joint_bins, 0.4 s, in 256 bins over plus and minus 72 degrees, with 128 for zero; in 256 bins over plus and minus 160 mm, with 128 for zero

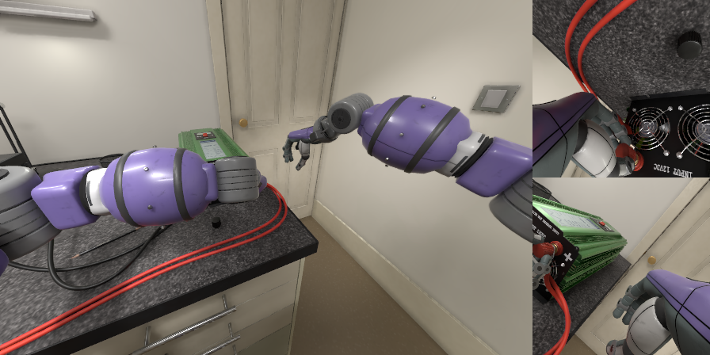R joints 127 33 -81 74 79 -51 11, 709 -86 127, 23 10 -97, 81 53 25, 29, tips 15 25 124, 24 70 126, 6 69 125, -10 40 66. L joints 123 30 -91 107 29 -77 -50, 658 76 116, 92 40 0, -26 58 77, 14, tips 16 -31 124, 23 -60 125, 6 -61 124, -10 -41 59. Torso joints 342. Base. Head 0 29. Camera 201 0 349, 88 0 -48, 0 -100 0

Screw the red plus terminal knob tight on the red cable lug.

128 128 128 128 128 128 128 78 128 128 128 128 128 128 128 128 128 128 128 128 142 99 110 96 160 94 68 0 127 133 131 129 125 130 128 125 130 128 128 127 128 128 128 128 128 128
